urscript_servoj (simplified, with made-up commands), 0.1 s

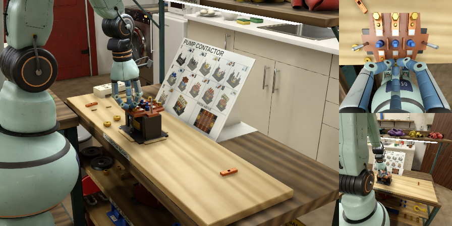R joints -7 0 145 -9 23 135, 274 25 135, 9 -3 -100, -49 -87 -2, 5, tips 0 -10 146, 10 6 146, -8 5 146. Torso joints 283. Base. Camera -238 -1069 589, 48 79 -37, 86 -52 0
servoj([-0.1264, 0.0008, 2.5374, -0.1541, 0.3947, 2.3508])
rq_move(247)
set_thumb([0.000, -0.010, 0.146])
set_index([0.010, 0.006, 0.146])
set_middle([-0.008, 0.005, 0.146])
set_torso([0.283])
set_base([0.000, 0.000, 0.0000])

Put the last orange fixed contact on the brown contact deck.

servoj([-0.1257, 0.0064, 2.5388, -0.1546, 0.3876, 2.3512])
rq_move(255)
set_thumb([0.000, 0.000, 0.141])
set_index([-0.002, -0.002, 0.139])
set_middle([0.004, -0.003, 0.138])
